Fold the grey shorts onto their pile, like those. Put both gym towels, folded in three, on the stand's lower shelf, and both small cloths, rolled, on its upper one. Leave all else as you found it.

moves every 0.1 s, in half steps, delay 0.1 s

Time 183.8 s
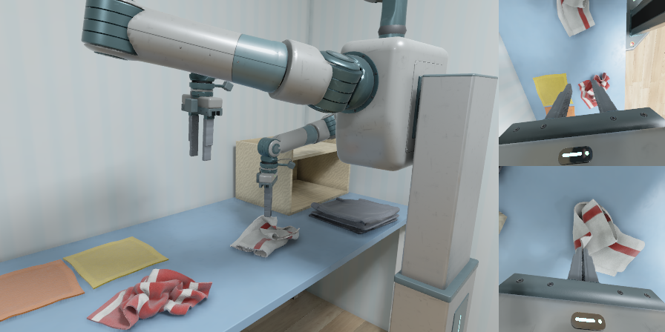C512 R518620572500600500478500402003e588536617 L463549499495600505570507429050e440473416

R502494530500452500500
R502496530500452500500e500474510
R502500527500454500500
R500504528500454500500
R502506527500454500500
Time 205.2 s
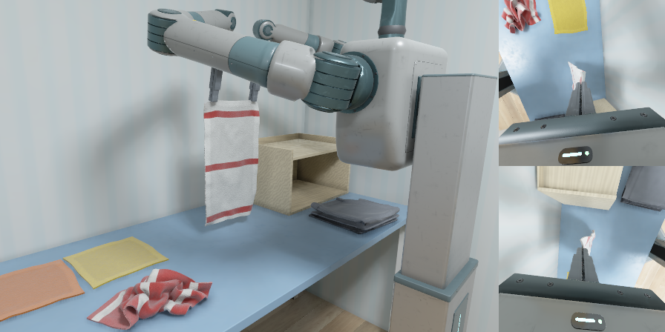C512 R501512608485598515569521431003e591464622 L466511572485598514431479570002e448465484

hold
hold
hold
hold
hold
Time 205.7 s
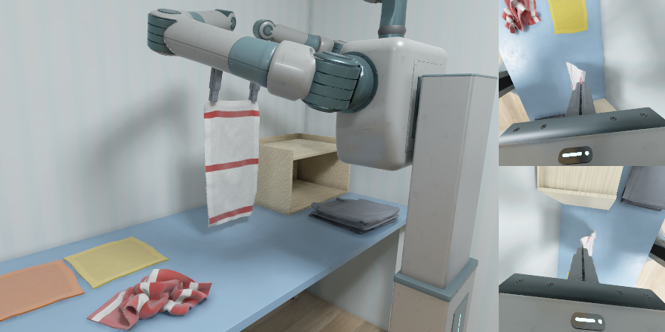C512 R501512608485598515569521431003e591464622 L466511572485598514431479570002e448465484

hold
hold
hold
hold
hold
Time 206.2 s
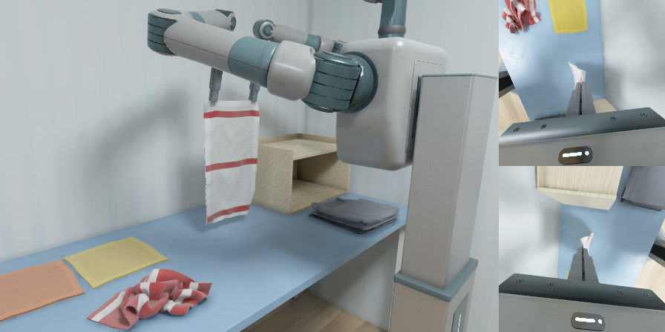C512 R501512608485598515569521431003e591464622 L466511572485598514431479570002e448465484

hold
hold
hold
hold
hold
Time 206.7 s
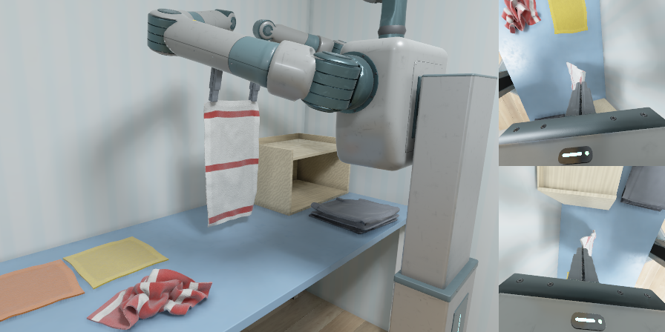C512 R501512608485598515569521431003e591464622 L466511572485598514431479570002e448465484

hold
hold
hold
hold
hold
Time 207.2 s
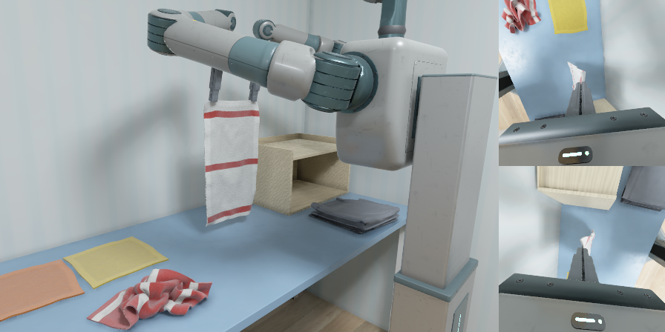C512 R501512608485598515569521431003e591464622 L466511572485598514431479570002e448465484

hold
hold
hold
hold
hold
